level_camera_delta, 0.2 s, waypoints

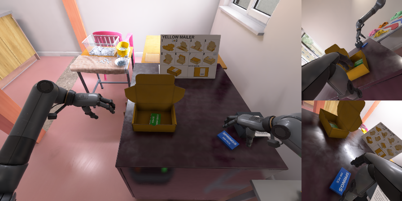R 387 539 313, 0 100 0, -50 0 87, 96, tips 17 -13 122, 29 102 125, 6 107 125, -13 40 66. L -216 484 387, 37 93 7, -91 38 -18, 72, tips 17 -3 123, 28 -91 125, 6 -91 125, -13 -41 67. Base. Head 0 46. Camera 1477, 0 72 70, 100 0 0

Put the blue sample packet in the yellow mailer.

R496526502t500500500i500504499m500499500r500500500 L500500500500500500499i500500500m500502500r500500500 B500500500 E497500
